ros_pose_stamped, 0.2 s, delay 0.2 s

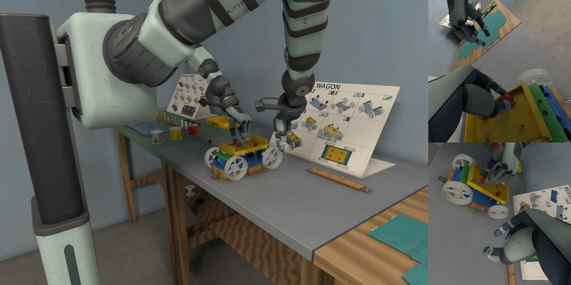R 421 -200 142, 0 1 -100, 55 84 0, 13, tips 12 21 105, 13 57 105, 5 37 62, -9 34 55. L 418 -21 111, -12 -7 -99, -25 97 -3, 3, tips 13 -29 105, 13 -51 106, 6 -37 58, -9 -34 52. Base. Camera -120 -728 374, 51 81 -28, 84 -54 -4
right_pose: {position: {x: 0.4214, y: -0.1998, z: 0.1421}, orientation: {x: -0.287, y: -0.958, z: -0.002, w: 0.003}}
right_gripper: {position: 0.0131}
right_thumb: {thumb_x: 0.0124, thumb_y: 0.0213, thumb_z: 0.1047}
right_index: {index_x: 0.0130, index_y: 0.0572, index_z: 0.1053}
right_middle: {middle_x: 0.0052, middle_y: 0.0368, middle_z: 0.0619}
right_ring: {ring_x: -0.0085, ring_y: 0.0337, ring_z: 0.0551}
left_pose: {position: {x: 0.4180, y: -0.0207, z: 0.1106}, orientation: {x: 0.125, y: -0.990, z: 0.026, w: 0.066}}
left_gripper: {position: 0.0029}
left_thumb: {thumb_x: 0.0129, thumb_y: -0.0285, thumb_z: 0.1048}
left_index: {index_x: 0.0133, index_y: -0.0513, index_z: 0.1055}
left_middle: {middle_x: 0.0057, middle_y: -0.0366, middle_z: 0.0576}
left_ring: {ring_x: -0.0087, ring_y: -0.0341, ring_z: 0.0519}
base: {forward: 0.0000, left: 0.0000, turn_left: 0.000}

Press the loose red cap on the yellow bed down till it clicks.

right_pose: {position: {x: 0.4216, y: -0.1996, z: 0.1421}, orientation: {x: -0.287, y: -0.958, z: -0.002, w: 0.003}}
right_gripper: {position: 0.0130}
right_thumb: {thumb_x: 0.0121, thumb_y: 0.0214, thumb_z: 0.1046}
right_index: {index_x: 0.0125, index_y: 0.0566, index_z: 0.1055}
right_middle: {middle_x: 0.0052, middle_y: 0.0368, middle_z: 0.0620}
right_ring: {ring_x: -0.0085, ring_y: 0.0337, ring_z: 0.0548}
left_pose: {position: {x: 0.4182, y: -0.0195, z: 0.1073}, orientation: {x: 0.126, y: -0.990, z: 0.019, w: 0.067}}
left_gripper: {position: 0.0004}
left_thumb: {thumb_x: 0.0135, thumb_y: -0.0333, thumb_z: 0.1037}
left_index: {index_x: 0.0139, index_y: -0.0472, index_z: 0.1046}
left_middle: {middle_x: 0.0057, middle_y: -0.0366, middle_z: 0.0575}
left_ring: {ring_x: -0.0087, ring_y: -0.0342, ring_z: 0.0522}
base: {forward: 0.0000, left: 0.0001, turn_left: 0.000}
